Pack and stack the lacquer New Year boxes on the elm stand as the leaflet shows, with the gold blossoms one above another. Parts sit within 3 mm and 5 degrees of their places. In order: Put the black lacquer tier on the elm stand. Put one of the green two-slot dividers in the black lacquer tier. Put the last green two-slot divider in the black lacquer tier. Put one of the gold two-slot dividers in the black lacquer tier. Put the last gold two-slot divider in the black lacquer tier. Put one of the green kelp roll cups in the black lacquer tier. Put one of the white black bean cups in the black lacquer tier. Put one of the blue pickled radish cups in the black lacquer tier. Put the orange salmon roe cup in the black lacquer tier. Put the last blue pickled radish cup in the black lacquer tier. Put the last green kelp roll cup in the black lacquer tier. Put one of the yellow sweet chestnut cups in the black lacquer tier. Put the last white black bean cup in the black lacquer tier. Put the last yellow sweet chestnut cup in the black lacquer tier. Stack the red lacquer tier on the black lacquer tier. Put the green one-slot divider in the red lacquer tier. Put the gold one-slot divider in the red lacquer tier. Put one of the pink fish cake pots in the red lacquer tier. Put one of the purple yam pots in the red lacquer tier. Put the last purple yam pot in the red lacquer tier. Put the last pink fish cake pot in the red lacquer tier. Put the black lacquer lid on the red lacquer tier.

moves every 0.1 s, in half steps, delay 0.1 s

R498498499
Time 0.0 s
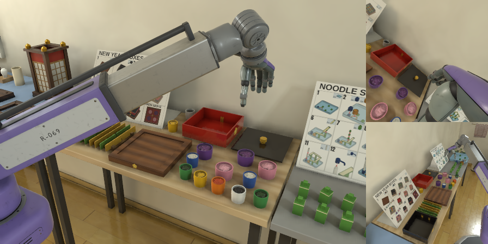C527 R546584454500600500547500588093t515490622i521603619m504605623r487605619l472601598e514544423

hold
R498500499
Re499500502
hold
Re500498500
hold
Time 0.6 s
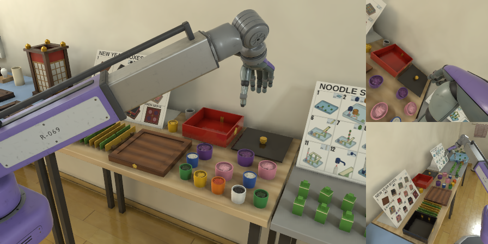C527 R546584454500600500547500588093t515490622i521603619m504605623r487605619l472601598e514544423

Re499496502
Re500500500
Re499496502
Re499498502
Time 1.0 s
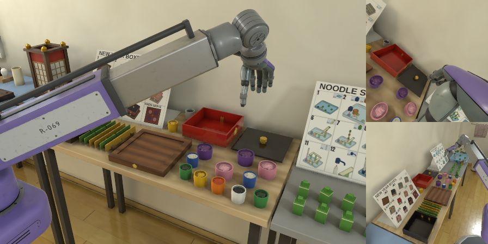C527 R546584454500600500547500588093t515490622i521603619m504605623r487605619l472601598e514543423

R500498500e499494502
Re499496502
Re498496499
Re498496499
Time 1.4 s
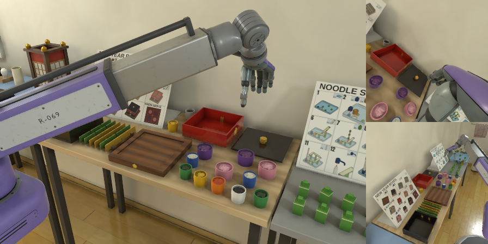C527 R546585454500600500547500588093t515490622i521603619m504605623r487605619l472601598e513542423

Re498496499
R498498499e497494501
Re498496499
Re497494501
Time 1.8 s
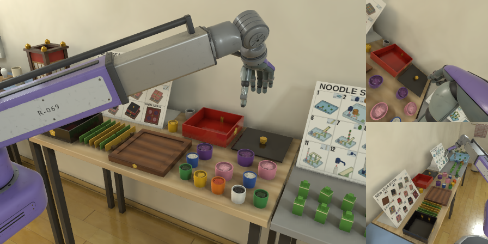C527 R546585454500600500547500588093t515490622i521603619m504605623r487605619l472601598e513541423

Re497494501
Re497494501
Re497494501
Re497492501
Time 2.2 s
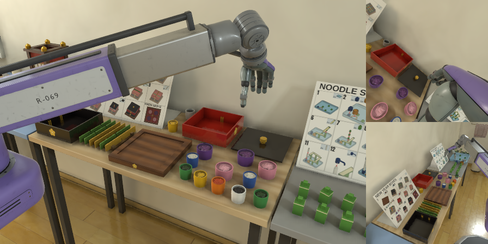C527 R546585454500600500547500588093t515490622i521603619m504605623r487605619l472601598e513540423

Re497492501
Re497494501
Re497494501
Re497494501
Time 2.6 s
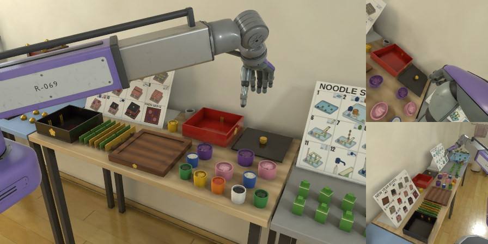C527 R546585454500600500547500588093t515490622i521603619m504605623r487605619l472601598e513539423

Re497492501
R497496501e498492499
Re498492499
Re498494499
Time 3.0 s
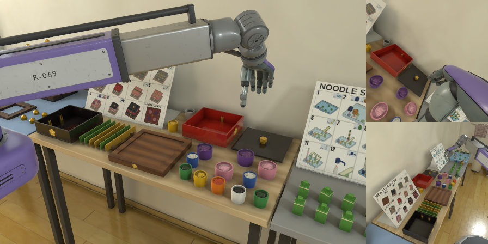C527 R546585454500600500547500588093t515490622i521603619m504605623r487605619l472601598e512538423

Re500496500
hold
Re498496499
hold
